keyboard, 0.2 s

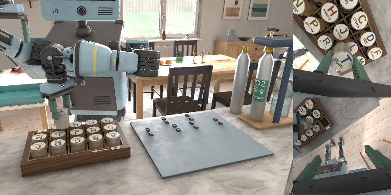R -495 116 895, 0 100 0, -100 0 3, 110. L -302 360 787, 0 100 0, -44 0 -90, 46. Base. Camera 505, 0 35 94, 100 -1 0

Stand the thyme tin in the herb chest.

L> a43 f1 w6 x8
